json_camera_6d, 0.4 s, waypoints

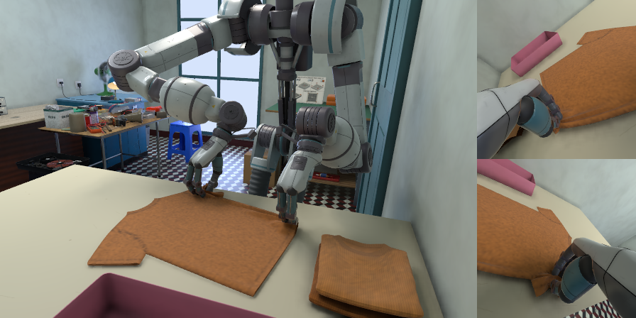R -103 99 998, -4 95 31, -79 16 -59, 9, tips 23 47 150, 30 75 153, 6 79 153. L 133 146 819, 2 92 39, 45 -36 82, 0, tips 20 -59 149, 30 -67 154, 6 -64 152. Base. Camera 1245, 3 -95 -31
{"right": {"position": [-0.103, 0.099, 0.998], "rotation": [0.614, 0.265, -0.744, -0.788, 0.162, -0.593], "gripper": 0.009, "thumb": [0.023, 0.047, 0.150], "index": [0.030, 0.075, 0.153], "middle": [0.006, 0.079, 0.153]}, "left": {"position": [0.133, 0.146, 0.819], "rotation": [-0.895, -0.161, 0.416, 0.446, -0.356, 0.821], "gripper": 0.000, "thumb": [0.020, -0.059, 0.149], "index": [0.030, -0.067, 0.154], "middle": [0.006, -0.064, 0.152]}, "base": [0.000, 0.000, 0.000]}

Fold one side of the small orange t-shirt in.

{"right": {"position": [-0.105, 0.102, 0.998], "rotation": [0.615, 0.266, -0.742, -0.788, 0.165, -0.593], "gripper": 0.000, "thumb": [0.023, 0.054, 0.149], "index": [0.030, 0.069, 0.152], "middle": [0.006, 0.075, 0.153]}, "left": {"position": [0.133, 0.146, 0.819], "rotation": [-0.895, -0.161, 0.416, 0.446, -0.356, 0.821], "gripper": 0.000, "thumb": [0.026, -0.082, 0.137], "index": [0.029, -0.046, 0.144], "middle": [0.007, -0.059, 0.149]}, "base": [0.000, 0.000, 0.000]}
